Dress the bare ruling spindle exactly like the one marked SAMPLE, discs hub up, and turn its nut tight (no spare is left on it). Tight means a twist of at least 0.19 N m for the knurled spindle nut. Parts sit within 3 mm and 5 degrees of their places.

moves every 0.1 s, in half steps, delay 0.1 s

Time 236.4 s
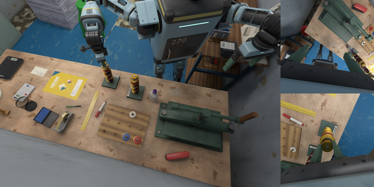C565 R439693393499600500479500598032e437625470 L603631340500600500402500480110e658611384

R502498499499604498500
R502498499497604499500e506484500
R502498499497604499500
R502498499497604499500e506484500
R501498497497596499500
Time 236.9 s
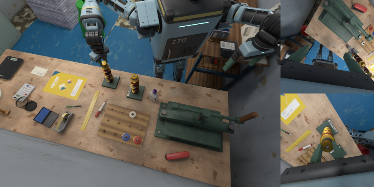C565 R439693394500600501568500573032e438620469 L603631340500600500402500480110e658611384

R501498497497560499500
R501498497497522499500
hold
hold
R501498497498500501514
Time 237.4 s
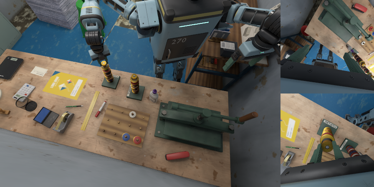C565 R439693394500600501590500543032e439617468 L603631340500600500402500480110e658611384

hold
hold
hold
R500500500499476498500
R500500500500434500500e497520508
